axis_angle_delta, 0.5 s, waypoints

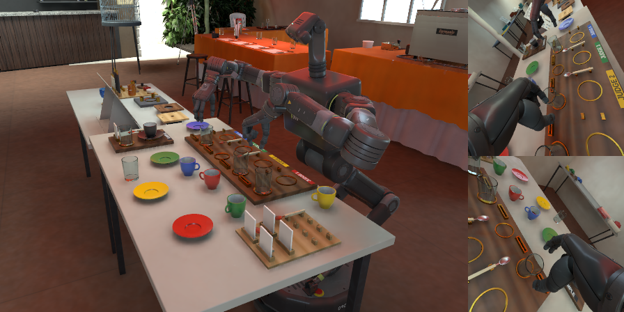R 385 -288 142, 0 1 -100, 86 51 1, 72, tips 15 3 125, 24 90 125, 6 90 125, -10 40 61, -22 40 55. L 355 81 146, 0 -1 -100, -44 90 -1, 15, tips 15 -26 125, 15 -68 126, 6 -44 74, -10 -40 66, -21 -39 59. Base. Camera 964 1096 622, -42 -81 -40, -89 45 1

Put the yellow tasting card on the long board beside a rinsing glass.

right position: -0.4 -0.9 1.2; rotation: 0.16 0.99 0.04 0.5; gripper: 7.2; thumb: 0.0 0.0 0.0; index: 0.0 0.0 0.0; middle: 0.0 0.0 0.0; ring: 0.0 0.1 0.5; little: 0.1 -0.1 0.4
left position: 5.4 11.2 -0.6; rotation: 0.01 -0.02 1.00 22.1; gripper: 1.5; thumb: 0.0 0.0 0.0; index: 0.0 0.0 0.0; middle: 0.0 0.0 0.0; ring: 0.0 -0.2 -0.1; little: 0.0 0.0 0.0
base: 0.0 0.0 0.0
